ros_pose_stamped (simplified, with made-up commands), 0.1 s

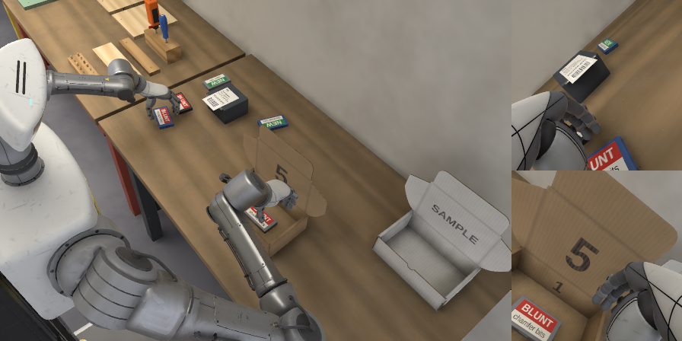R 549 -90 155, 2 0 -100, 100 7 2, 68, tips 12 9 134, 25 93 136, 7 93 135, -11 93 131. L 549 530 42, 1 -1 -100, -96 27 -1, 69, tips 12 -8 134, 25 -94 135, 6 -94 135, -11 -94 131. Base. Camera 61 -603 1176, 41 49 -77, 79 -61 3
right_pose: {position: {x: 0.5486, y: -0.0900, z: 0.1547}, orientation: {x: 0.681, y: 0.732, z: 0.006, w: 0.008}}
right_gripper: {position: 0.0680}
right_thumb: {thumb_x: 0.0118, thumb_y: 0.0089, thumb_z: 0.1337}
right_index: {index_x: 0.0247, index_y: 0.0931, index_z: 0.1356}
right_middle: {middle_x: 0.0069, middle_y: 0.0930, middle_z: 0.1354}
right_ring: {ring_x: -0.0114, ring_y: 0.0930, ring_z: 0.1313}
left_pose: {position: {x: 0.5486, y: 0.5300, z: 0.0415}, orientation: {x: 0.603, y: -0.798, z: 0.007, w: 0.000}}
left_gripper: {position: 0.0690}
left_thumb: {thumb_x: 0.0117, thumb_y: -0.0085, thumb_z: 0.1340}
left_index: {index_x: 0.0247, index_y: -0.0936, index_z: 0.1354}
left_middle: {middle_x: 0.0064, middle_y: -0.0937, middle_z: 0.1352}
left_ring: {ring_x: -0.0111, ring_y: -0.0944, ring_z: 0.1315}
base: {forward: 0.0000, left: 0.0000, turn_left: 0.000}

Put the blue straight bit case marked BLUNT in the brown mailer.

right_pose: {position: {x: 0.5486, y: -0.0899, z: 0.1546}, orientation: {x: 0.681, y: 0.732, z: 0.006, w: 0.008}}
right_gripper: {position: 0.0683}
right_thumb: {thumb_x: 0.0114, thumb_y: 0.0087, thumb_z: 0.1336}
right_index: {index_x: 0.0245, index_y: 0.0940, index_z: 0.1353}
right_middle: {middle_x: 0.0069, middle_y: 0.0932, middle_z: 0.1354}
right_ring: {ring_x: -0.0113, ring_y: 0.0923, ring_z: 0.1313}
left_pose: {position: {x: 0.5478, y: 0.5295, z: 0.0215}, orientation: {x: 0.603, y: -0.798, z: 0.007, w: -0.001}}
left_gripper: {position: 0.0606}
left_thumb: {thumb_x: 0.0127, thumb_y: -0.0124, thumb_z: 0.1340}
left_index: {index_x: 0.0247, index_y: -0.0885, index_z: 0.1354}
left_middle: {middle_x: 0.0064, middle_y: -0.0888, middle_z: 0.1352}
left_ring: {ring_x: -0.0111, ring_y: -0.0894, ring_z: 0.1315}
